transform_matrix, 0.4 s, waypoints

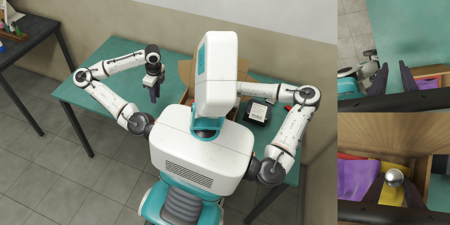R 443 -14 46, 25 0 -97, 1 -100 0, 47. L 282 301 177, 0 0 -100, 100 1 0, 30. Base. Camera -400 -76 1018, 58 26 -77, 41 -91 1
right matrix: 0.967 0.008 0.255 0.443 0.008 -1.000 0.001 -0.014 0.255 0.001 -0.967 0.046; gripper: 0.047
left matrix: -0.008 1.000 0.000 0.282 1.000 0.008 -0.001 0.301 -0.001 0.000 -1.000 0.177; gripper: 0.030
base: 0.000 0.000 0.000

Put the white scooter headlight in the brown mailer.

right matrix: 0.967 0.009 0.256 0.443 0.009 -1.000 0.002 -0.013 0.256 0.000 -0.967 0.041; gripper: 0.057
